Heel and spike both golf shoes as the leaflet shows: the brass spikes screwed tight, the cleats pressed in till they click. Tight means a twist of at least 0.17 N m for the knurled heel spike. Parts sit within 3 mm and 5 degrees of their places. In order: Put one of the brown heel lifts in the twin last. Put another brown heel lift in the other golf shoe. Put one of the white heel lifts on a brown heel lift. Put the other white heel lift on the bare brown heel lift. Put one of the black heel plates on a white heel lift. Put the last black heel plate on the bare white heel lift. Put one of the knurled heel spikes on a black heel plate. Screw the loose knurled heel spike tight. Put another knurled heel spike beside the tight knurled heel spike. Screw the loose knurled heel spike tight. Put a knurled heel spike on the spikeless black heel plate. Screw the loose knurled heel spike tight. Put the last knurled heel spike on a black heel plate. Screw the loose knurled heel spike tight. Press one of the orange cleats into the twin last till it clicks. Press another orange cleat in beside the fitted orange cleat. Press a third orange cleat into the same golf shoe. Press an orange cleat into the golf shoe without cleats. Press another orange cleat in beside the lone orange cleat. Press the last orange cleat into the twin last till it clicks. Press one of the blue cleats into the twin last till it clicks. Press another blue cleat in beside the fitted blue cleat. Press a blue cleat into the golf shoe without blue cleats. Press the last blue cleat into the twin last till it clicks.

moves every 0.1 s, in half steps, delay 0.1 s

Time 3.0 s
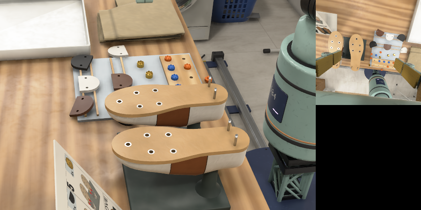C538 R495619508500600500481500598176e593514570

hold
B500502500
B500509500
B500518500
B500527500
B500535500
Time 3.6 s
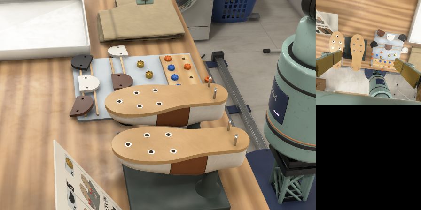C538 R496619505500600500481500598176e594513567

B500543500
B500551500
B500557501
B500562501
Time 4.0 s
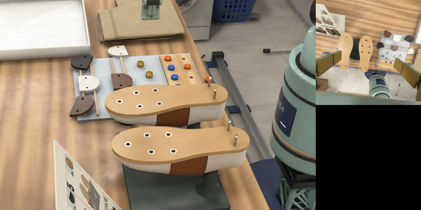C538 R499619489500600500481500598176e597513551

B500565500
B500567500
B500569500
B500570500
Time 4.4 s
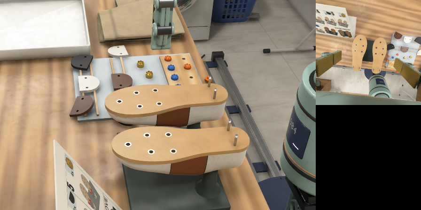C538 R504619463500600500481500598176e602513525

B501569500
B501567500
B500563501
B499558501
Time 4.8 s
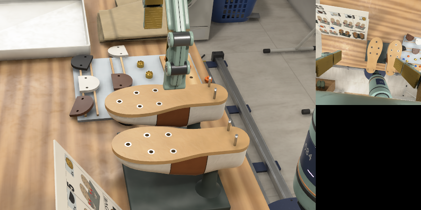C538 R509619434500600500481500598176e607513497

B500553500
B501547500
B500539500
B500531500
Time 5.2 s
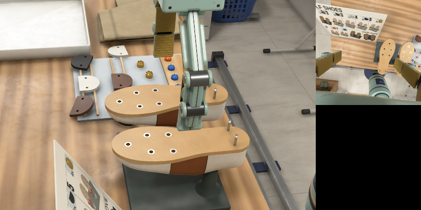C538 R513619412500600500481500598176e612514474

B500522500
B500514500
hold
hold
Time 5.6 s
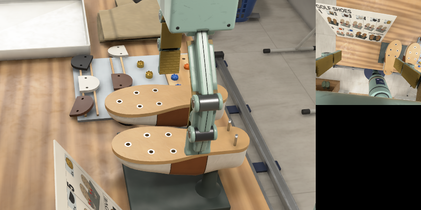C538 R516619402500600501481499598176e613514464

hold
hold
hold
R495514530500496500460
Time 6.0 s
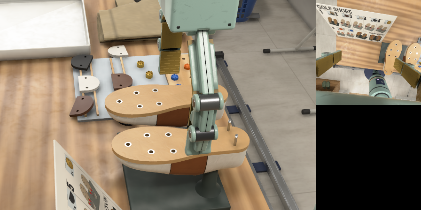C538 R515619402500600500481500598176e613514464

R487528560500492500460
R482542589500486500460
R480548604500480500460
R478552614500476500460
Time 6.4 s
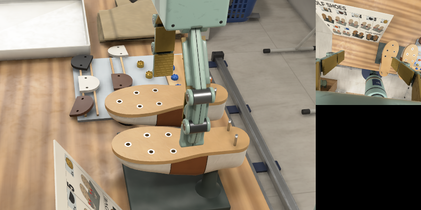C538 R513624412500600500475500597155e614513468

R478552616501474502460
R478554616504470503460
R478554618504468503460
R478554616505466502460
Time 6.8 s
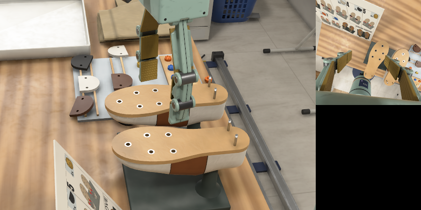C538 R509635436501600498457502590112e613512476

R479552615505464502473
R478554614505462502500
R478554616504460503500
R478554616504460503500
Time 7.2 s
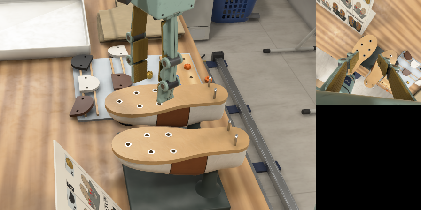C538 R504646459501600498435502576071e609513482

R478554616505460502500
R478554616505460502500
R478556616505460502500
R479554615506460504500
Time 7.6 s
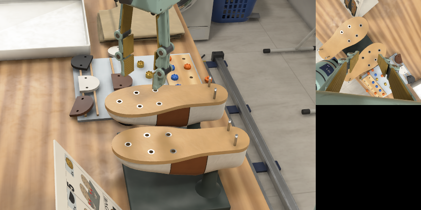C538 R500657483501600498416502554071e602515489

R478554614506460504500
R478558614505460502500
R476562613505462502500
R478566609505464502500
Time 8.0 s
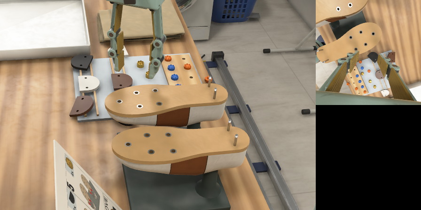C538 R495668507501600498404501528071e592519498

R478568609504466503500
R478570607504468503500
R478570605505470502500
R480568599506472504500
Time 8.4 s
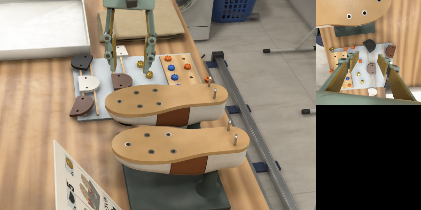C538 R491682529501600497400501503071e580525510

R482564594506476504500
R485556581504482503500
R487550563504488503500
R491542540505492502500
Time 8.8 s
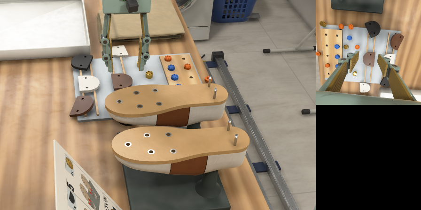C538 R487695548501600498401501486071e571533521

R496532522
R497520508504498503500
R499508503
hold
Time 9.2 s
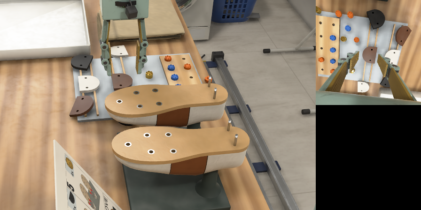C538 R486703554501600499402500482071e566537525

hold
R497512499
R496526500
R494534501
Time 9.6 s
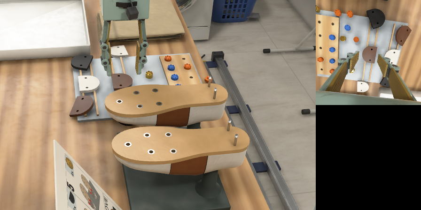C538 R486703554500600500402500482071e566537525

R497530499
R499524498
R500520500
R498510501
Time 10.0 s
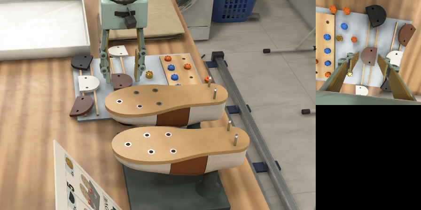C538 R485710554500600500402500482071e562540526

R498506501
hold
R500502500502498499476
hold
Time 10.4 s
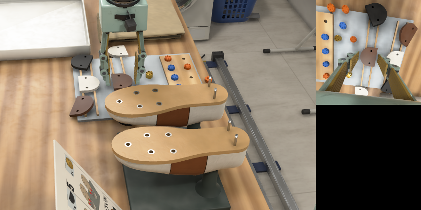C538 R485711554500600500402500482071e561541527

R500500500500500500500
hold
hold
hold
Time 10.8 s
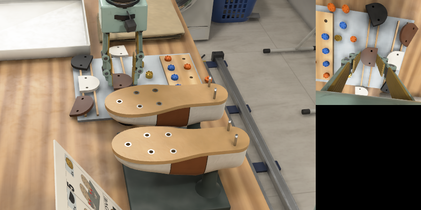C538 R485711554500600500402500481057e561541526

hold
hold
R504470496
R512440487
R532416466
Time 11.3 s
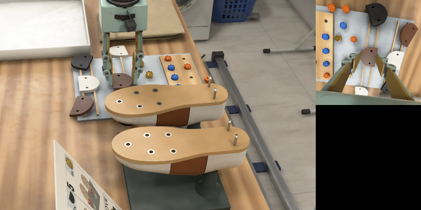C538 R485710554500600500402500481056e562540526

R555418444
R573420428
R581424421
R581430417
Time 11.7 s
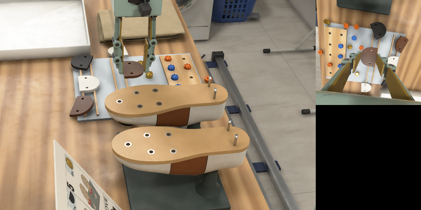C538 R495693544498600501402498481056e579527517

R583428416
R582428419
R584428418
R582430419
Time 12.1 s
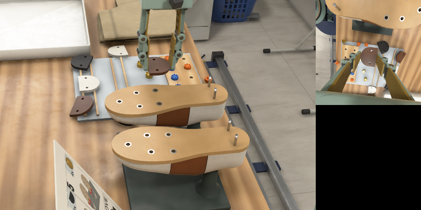C538 R512678527498600502402498481056e601516505

R583432416
R583442416
R581458420
R572480429
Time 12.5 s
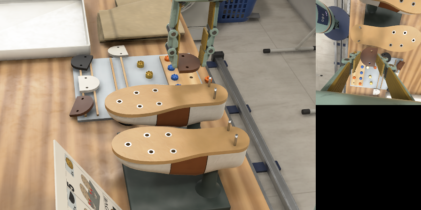C538 R529664510498600502402498481056e624509496

R560498441
R540516460
R523522475
R510516488
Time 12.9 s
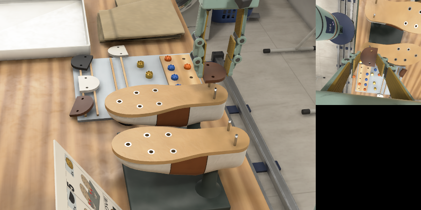C538 R541662498499600502402499481056e636507493

hold
hold
hold
R500502500
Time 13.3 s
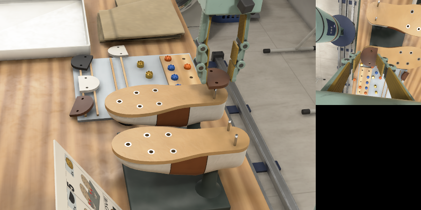C538 R543664496500600500402500481056e635507493

R500504500
R500506500
R500508500
R500510500
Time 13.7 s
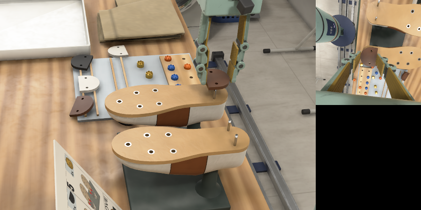C538 R543665496500600500402500481056e635507493

R500510500
R500510500
R500510500
R500510500
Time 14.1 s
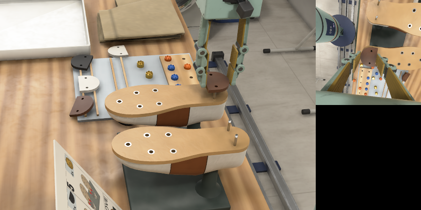C538 R543667496500600500402500481056e633507493

R500510500
R500510500
R500512500
R500510500
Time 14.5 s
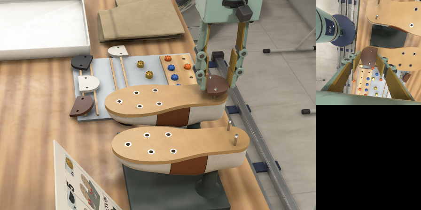C538 R543669496500600500402500481056e631507493

R500510500
R500510500
R500510500
R500510500
